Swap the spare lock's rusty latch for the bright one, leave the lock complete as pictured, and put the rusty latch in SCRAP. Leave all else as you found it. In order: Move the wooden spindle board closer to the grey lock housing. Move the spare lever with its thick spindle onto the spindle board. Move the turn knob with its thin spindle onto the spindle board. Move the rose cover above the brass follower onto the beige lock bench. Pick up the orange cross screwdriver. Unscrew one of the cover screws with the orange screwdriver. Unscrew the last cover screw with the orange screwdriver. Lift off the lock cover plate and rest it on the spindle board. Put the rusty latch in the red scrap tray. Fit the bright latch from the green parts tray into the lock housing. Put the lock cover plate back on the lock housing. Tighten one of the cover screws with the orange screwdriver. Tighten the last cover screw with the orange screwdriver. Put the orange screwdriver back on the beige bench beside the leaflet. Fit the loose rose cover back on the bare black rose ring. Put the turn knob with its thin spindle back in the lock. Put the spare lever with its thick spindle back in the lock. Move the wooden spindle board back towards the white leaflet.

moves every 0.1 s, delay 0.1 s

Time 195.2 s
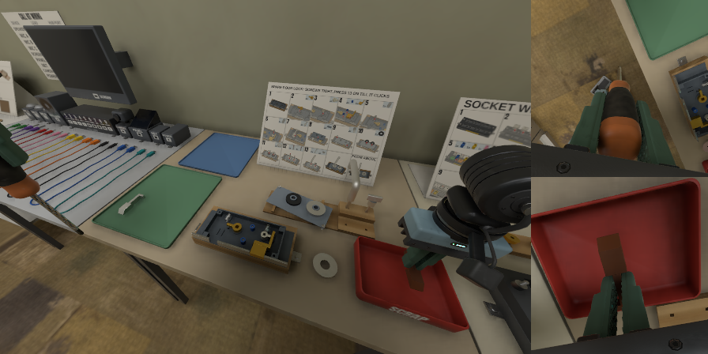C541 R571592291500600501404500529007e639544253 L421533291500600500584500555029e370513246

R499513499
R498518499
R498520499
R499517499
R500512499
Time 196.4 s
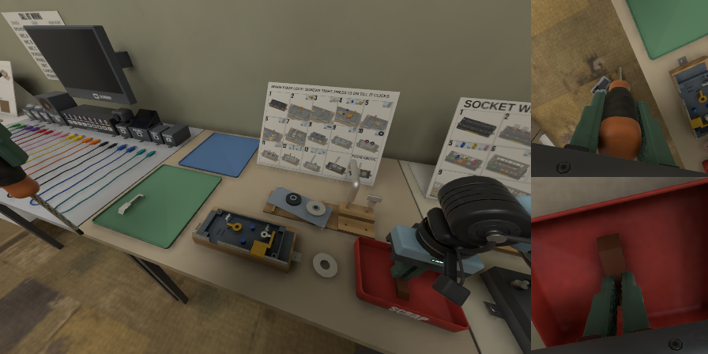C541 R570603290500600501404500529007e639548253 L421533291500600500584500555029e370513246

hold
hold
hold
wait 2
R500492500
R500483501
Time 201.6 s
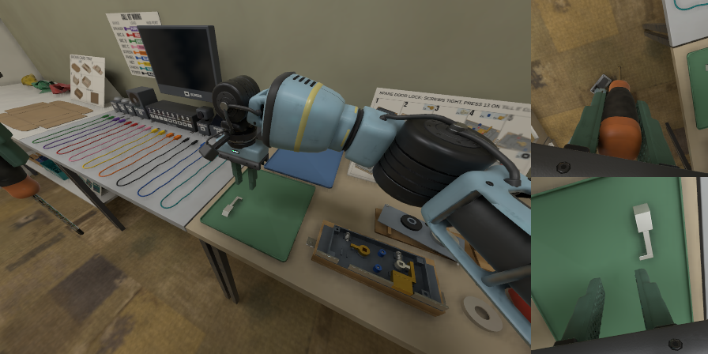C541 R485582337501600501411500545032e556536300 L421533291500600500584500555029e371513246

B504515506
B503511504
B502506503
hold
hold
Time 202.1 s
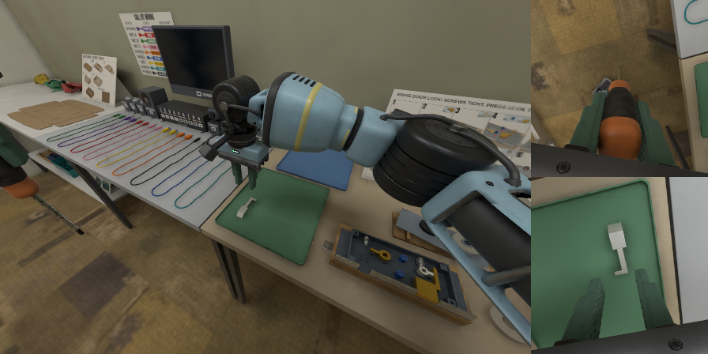C541 R485582337501600501411500545032e554536300 L421533291500600500584500555029e370513246

hold
hold
hold
R500505500
R499511500
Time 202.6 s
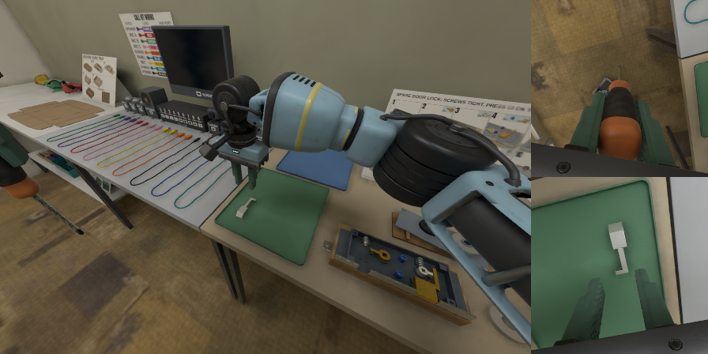C541 R485582337500600501411500545032e554536300 L421533291500600500584500555029e370513246

R498519500
R497524501
R498521501
R499514500
R500507500
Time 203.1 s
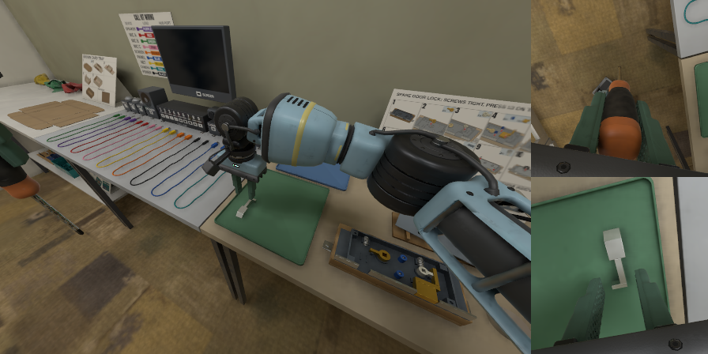C541 R484592337500600501411500545032e553541301 L421533291500600500584500555029e370513246

hold
hold
hold
R500505500
R501511501
R501516501
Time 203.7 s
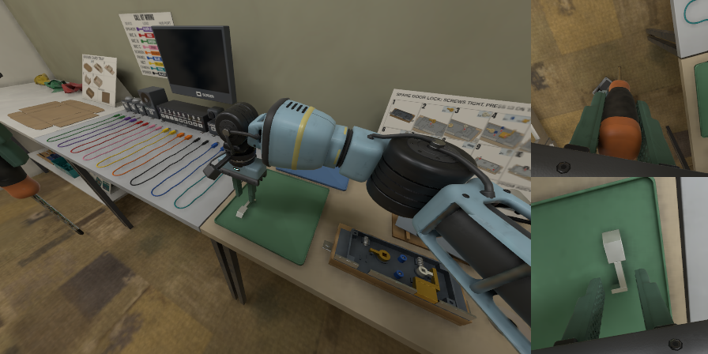C541 R484595337500600501411500545032e553543301 L421533291500600500584500555029e370513246

R501518501
R500517501
R500512501
R500506500
R500503500
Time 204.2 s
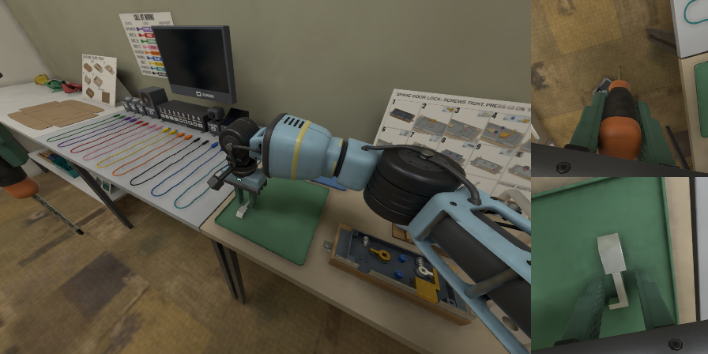C541 R485603338500600501411500545032e553547301 L421533291500600500584500555029e370513246

hold
hold
R500500499500500500468
hold
hold
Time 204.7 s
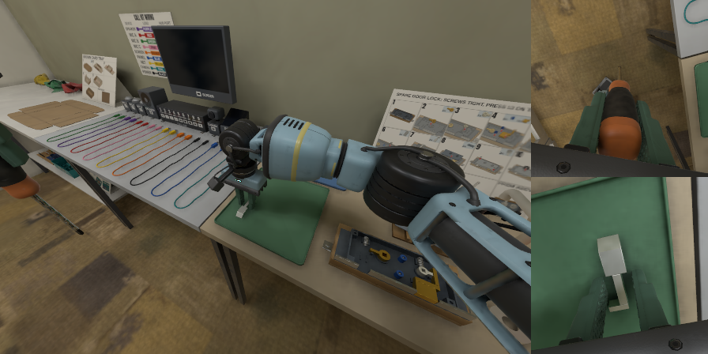C541 R485603338500600501411500545019e553548301 L421533291500600500584500555029e370513246

hold
hold
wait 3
R500495500
R500490500
R501481500
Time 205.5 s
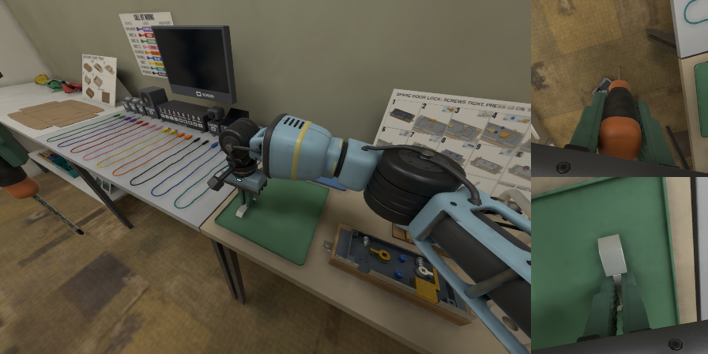C541 R485602338500600501411500545007e553547301 L421533291500600500584500555029e370513246

R503475498
R512474493
R523478486
R534479480
R541480475
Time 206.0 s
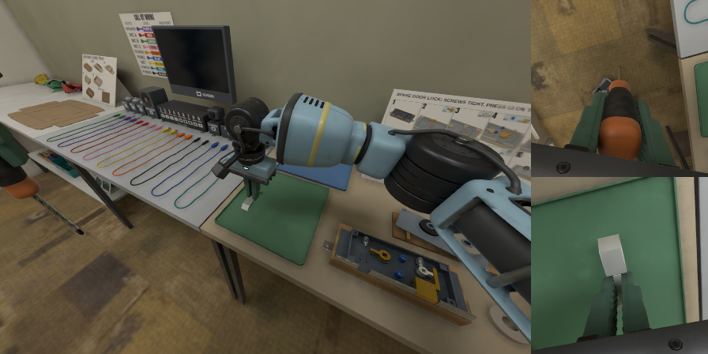C541 R492590334500600501411500545007e560541301 L421533291500600500584500555029e370513246

R544482473
R544485472
R545490471
R546495471500499499500
R546500472e549498481
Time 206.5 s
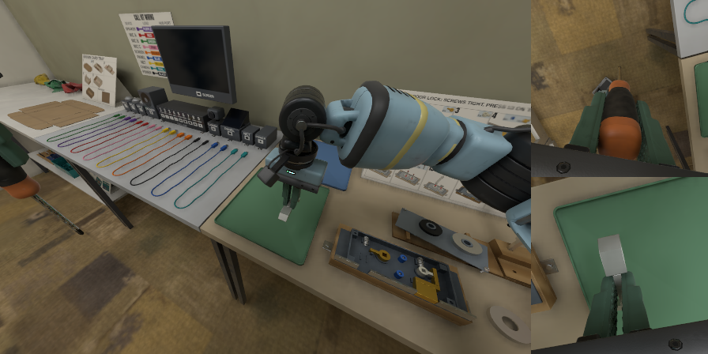C541 R513583320500600501411499545007e587538298 L421533291500600500584500555029e370513246

R546504472
R546506471
R546509471
R545510472
R542510474
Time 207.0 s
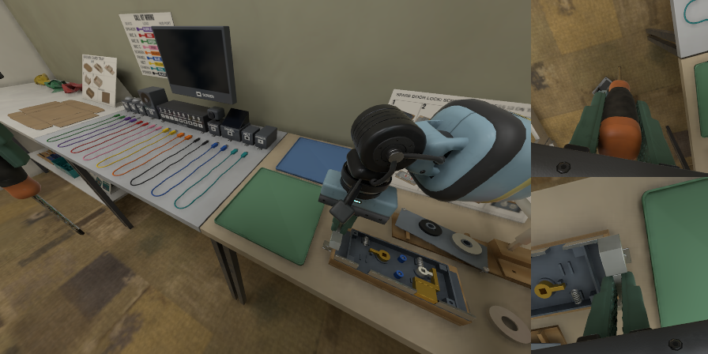C541 R540585304500600502410499544007e613540285 L421533291500600500584500555029e369513246

R532508480
R520506488
R509503495
R503501499
hold
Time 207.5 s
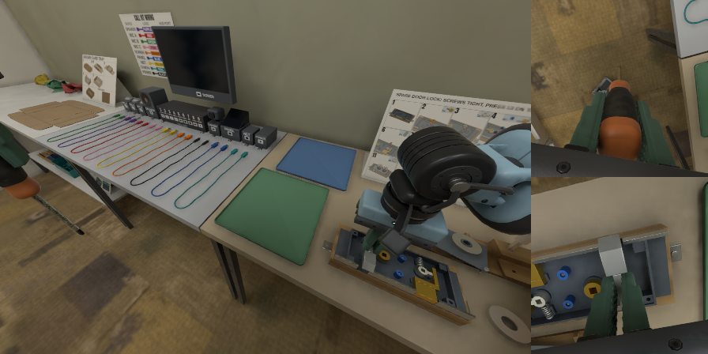C541 R553589297500600501410500544007e626543273 L421533291500600500584500555029e369513246

hold
R500501500498500497500
R500502500496500493500
R500504500495500490500
R500505500494500488500e482494518
R500504500494500489500e483492516
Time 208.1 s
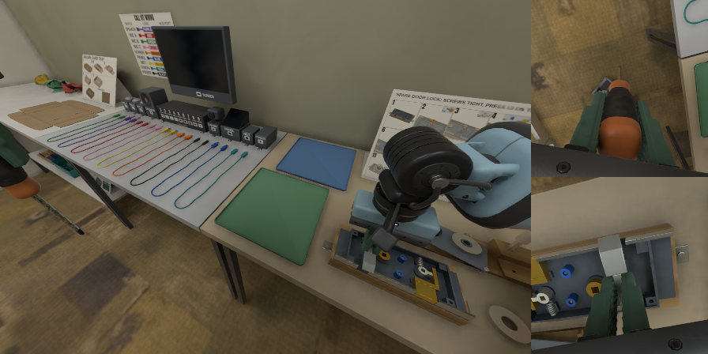C541 R553590297509599496411510544007e622543277 L421533291500600500584500555029e370513246

R500503500496501492500e485494512
R500504500497501495500e491494507
R500504500498500497500e494493504
R499503500
R499503500
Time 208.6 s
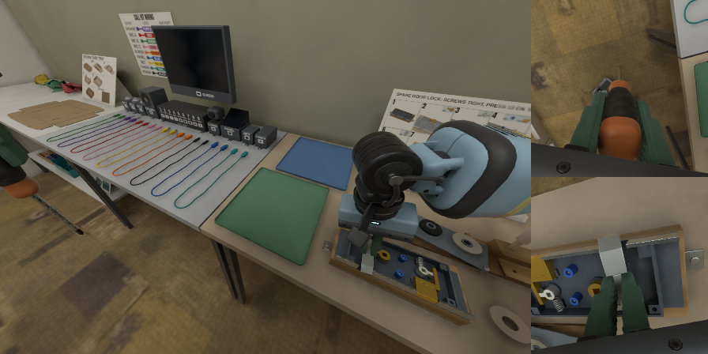C541 R553592297523597489414526544007e616539283 L421533291500600500584500555029e370513246

R499503500501500502500
R499501500502500504500
R499500500504500508500
R500501500506500512500
R501502500506500513500
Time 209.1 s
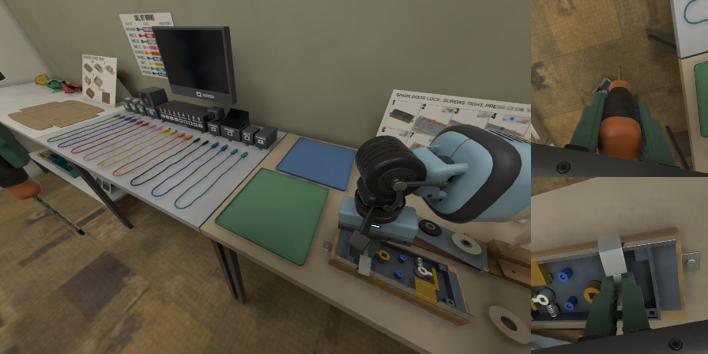C541 R552593297519598491413521544007e618540281 L421534291500600500584500555029e369513246

R501502500506500511500
R500502500504500507500
R500503500502500504500
R500504500
R500504500
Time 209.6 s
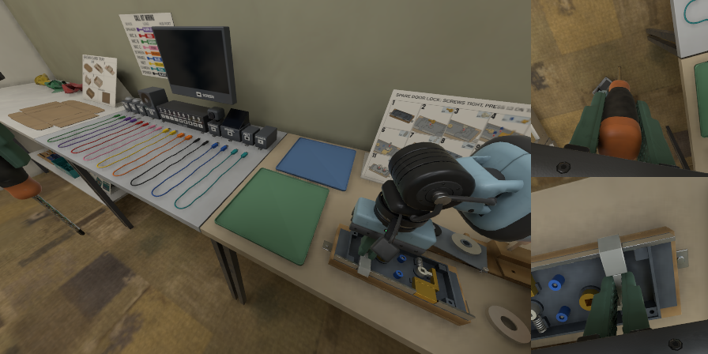C541 R553595297500600501411500545007e627543273 L421534291500600500584500555029e369513246

hold
R501501499
R502500499
R502500499
R501501499
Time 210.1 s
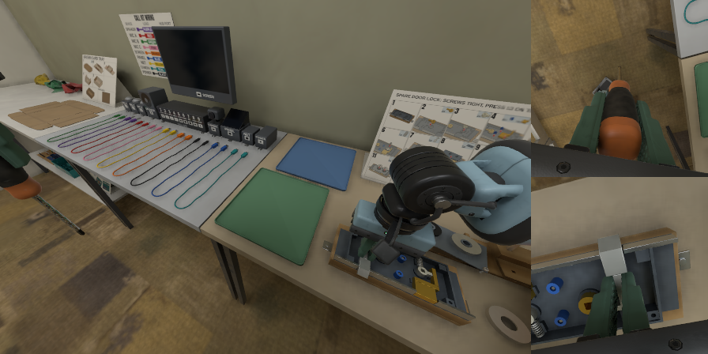C541 R553596297500600501411499545007e627544272 L421534291500600500584500555029e370513246

R500501500
R500502500
R500503500
hold
hold
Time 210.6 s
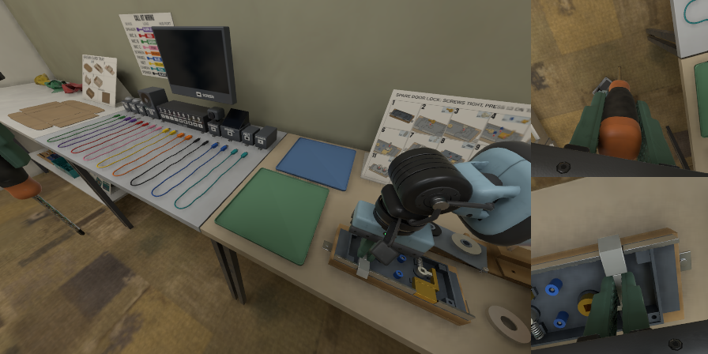C541 R553597297500600501411499545007e627544273 L421534291500600500584500555029e369513246

R500502500500500500512
hold
R500501500
hold
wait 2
R500495500
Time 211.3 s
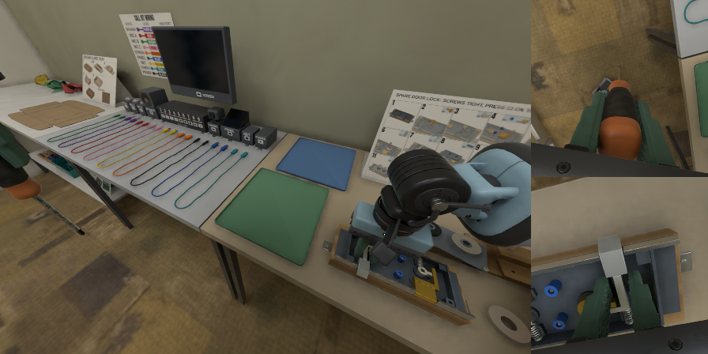C541 R553597297500600501411500545019e627544273 L421534291500600500584500555029e369513246

R500489500500500500505
R500482500
R500479500
R500481500
R500486500
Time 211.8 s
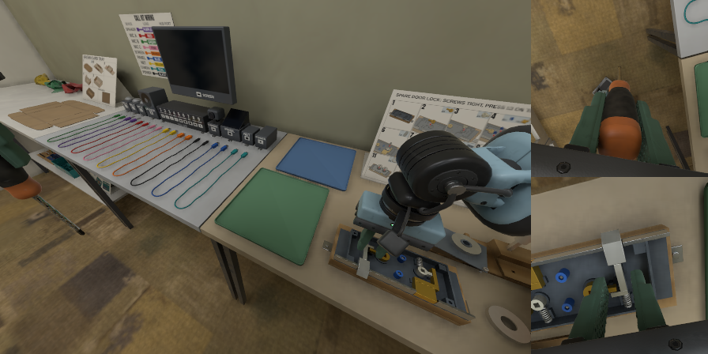C541 R553589297500600501411499545024e627541273 L421534291500600500584500555029e369513246

R500493500
hold
R500500500
hold
R499500501500500500512
R495500507e494496506
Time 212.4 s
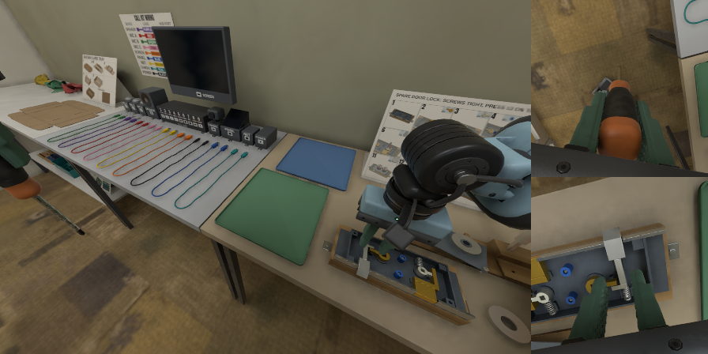C541 R553586297500600501411500545024e627540273 L421534291500600500584500555029e369513246

R488500515e488496513
R479499526500501500500e478496522
R471498536500502500500
R467499542500502500500
R467500543500502500500
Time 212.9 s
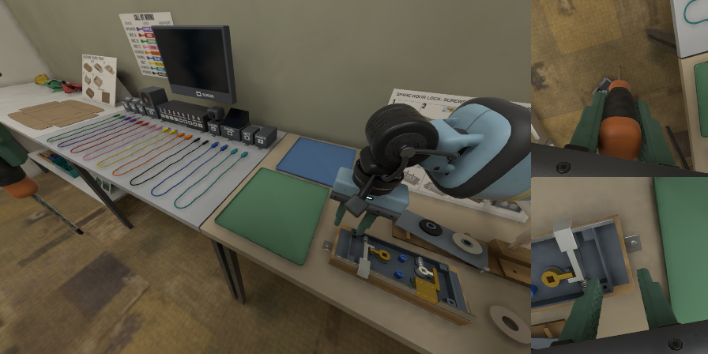C541 R542585310500600500411500546036e617538282 L421533291500600500584500555029e370513246

R467502543500502500500
R467504543501502500500
R467507542501502500500
R469508539501502500500e458499517
R476507530500502500500
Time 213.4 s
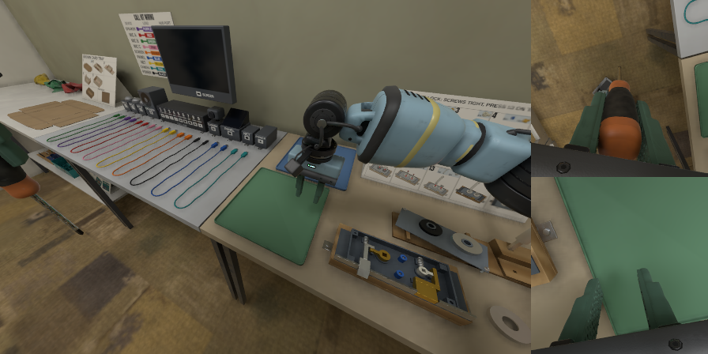C541 R524587332501600500413501550036e595539295 L421533291500600500584500555029e370513246

R485504521
R493503510
hold
hold
hold
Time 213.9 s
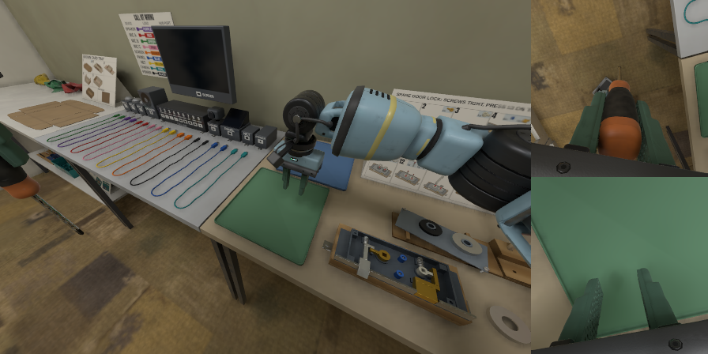C541 R518589340501600500414501551036e584539299 L421533291500600500584500555029e370513246

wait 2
B499497499
B498493497
B497489496
B496484494
B495479492
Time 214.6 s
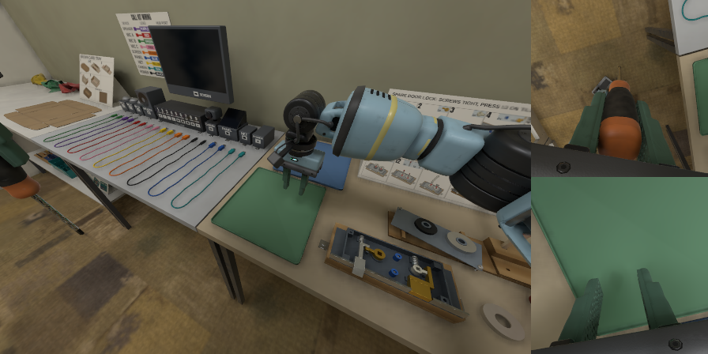C541 R518589340501600500414501551036e584539299 L421533291500600500584500555029e370513246

B494476490
B493473489
B493470489
B492467488
B491465486
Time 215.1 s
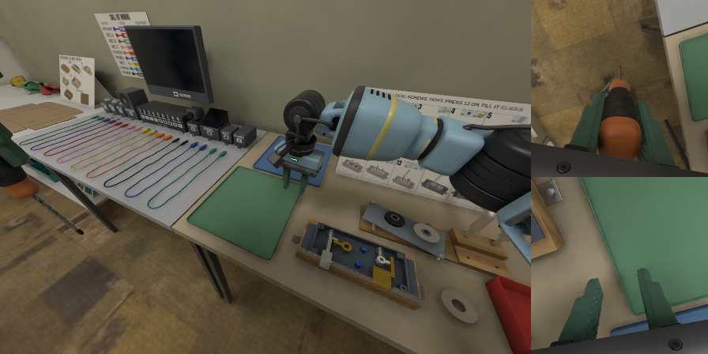C541 R518589340501600500414501551036e584539299 L421533291500600500584500555029e370513246

B491464486
B491463486
B490463486
B490463485
B491464486
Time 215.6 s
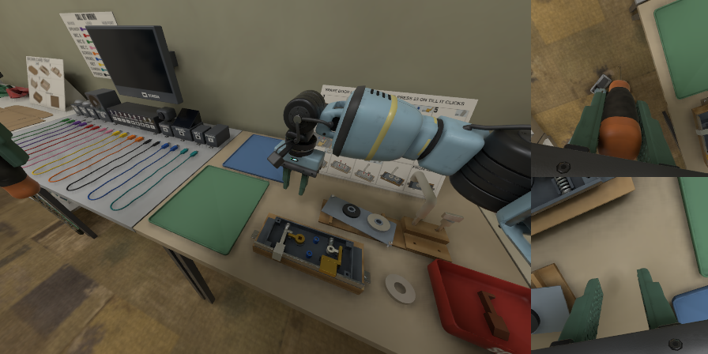C541 R518589340501600500414501551036e584539299 L421533291500600500584500555029e370513246

B492465487
B492468487
B492471488
B493474490
B495477492
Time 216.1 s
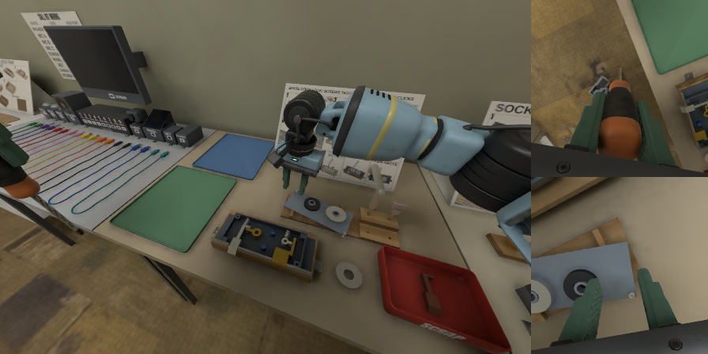C541 R518589340500600500414500551036e584539299 L421533291499600500584500555029e369513246

B496481493
B496486494
B497490496
hold
hold
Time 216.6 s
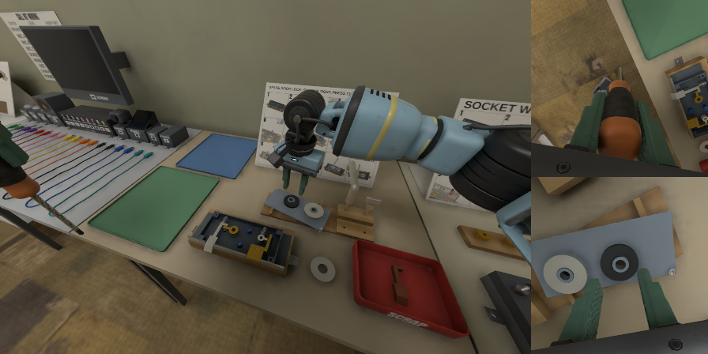C541 R518589340500600500414500551036e584539299 L421533291499600500584500555029e369513246

hold
hold
hold
hold
hold
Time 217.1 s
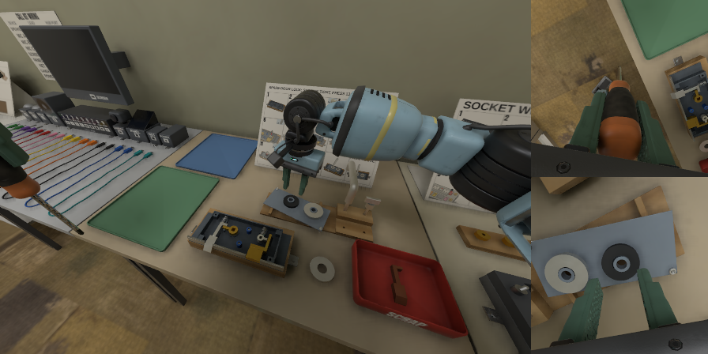C541 R518589340501600500414501551036e584539299 L421533291500600500584500555029e370513246

hold
R499506500
R498512500
R498519500500501500500
R498522500500501501500
